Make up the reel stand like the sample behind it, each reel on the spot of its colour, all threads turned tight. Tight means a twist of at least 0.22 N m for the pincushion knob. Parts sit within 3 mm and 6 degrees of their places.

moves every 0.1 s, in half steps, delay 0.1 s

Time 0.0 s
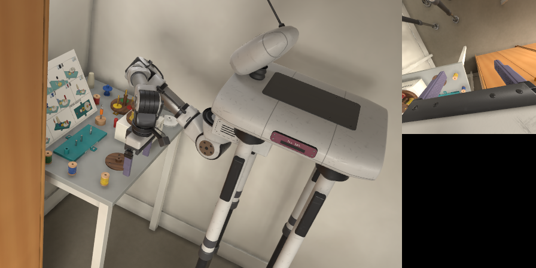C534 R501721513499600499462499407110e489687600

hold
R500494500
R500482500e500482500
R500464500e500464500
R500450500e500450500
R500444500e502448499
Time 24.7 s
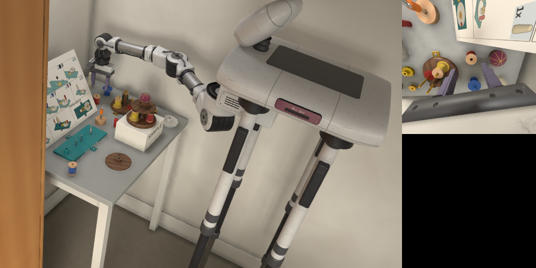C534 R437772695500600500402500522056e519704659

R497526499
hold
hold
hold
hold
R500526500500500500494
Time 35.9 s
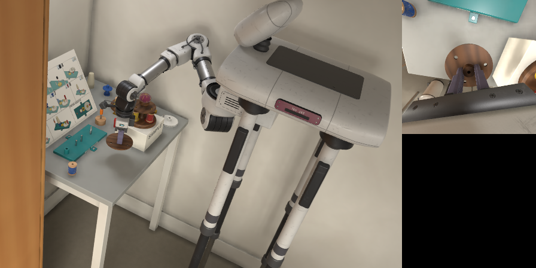C534 R478766603500600501496499600025e539678663

R454484605500498500500
R454494608
R458500610
R464502613
R473502614501498502500
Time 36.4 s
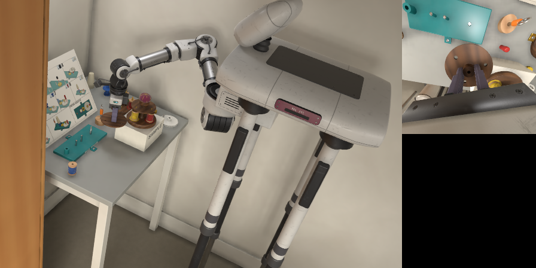C534 R467760628500600500494500600025e547679665

R481502616
R490500615500498500500
R498500616
R508500617
R515500617503498501500
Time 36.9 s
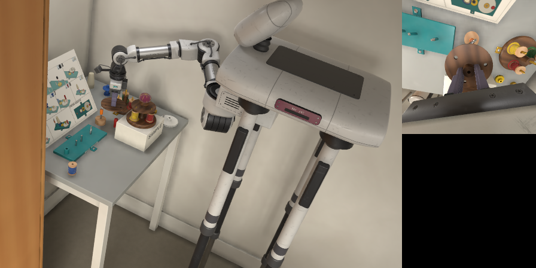C534 R463761660500600499493501600025e552685667

R521500615
R525500613
R526502612500498500500
R525504606
R519508583
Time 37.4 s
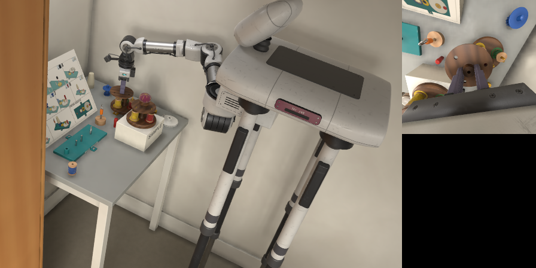C534 R468761689500600500491500600025e555689668

R512510554
R507508524
hold
R500500500
hold
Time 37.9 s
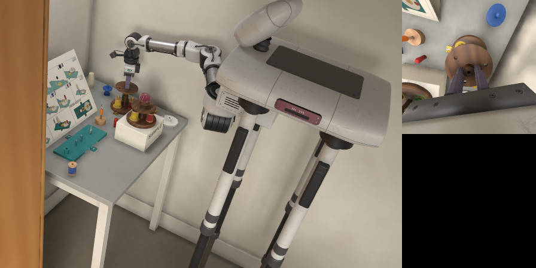C534 R471762699500600500491500600025e555691668

hold
R500504500
R500508500500498500500
R500510500
R500510500
R500514500
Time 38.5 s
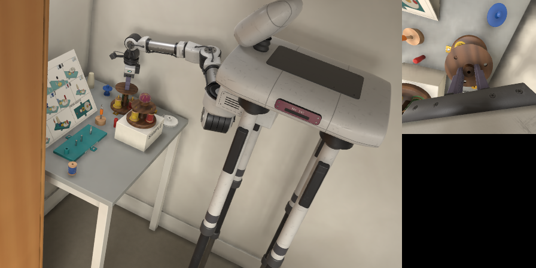C534 R471764699500600500490500600025e555692669

R500516500
R500512500
hold
hold
hold
R500514500
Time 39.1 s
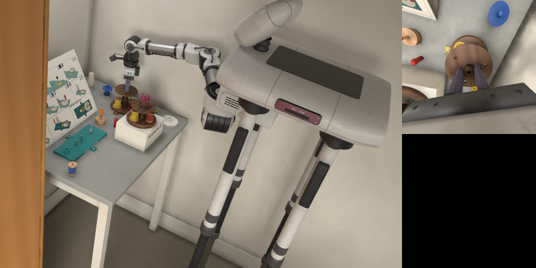C534 R471766699500600500490500600025e555693669

R500526500
R500528500
R500518500
R500512500
R500512500500500500515
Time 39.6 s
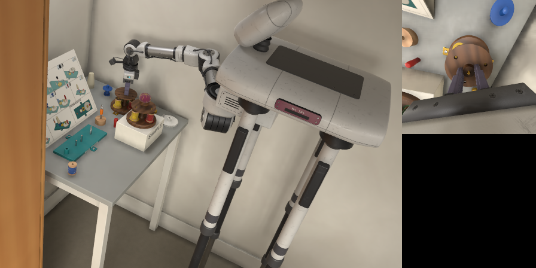C534 R471772699500600500490500600025e554695669

R500510500
R500506500
R500502500
hold
hold
hold
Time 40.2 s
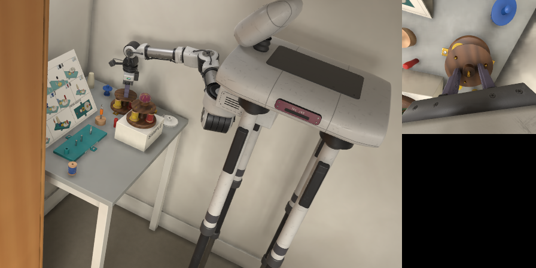C534 R471773699500600500490500600040e554696669

hold
R500488500500522500500
R500478500501546497500
R498472501499572496500
R497476499499590496536
R497478502498602494500
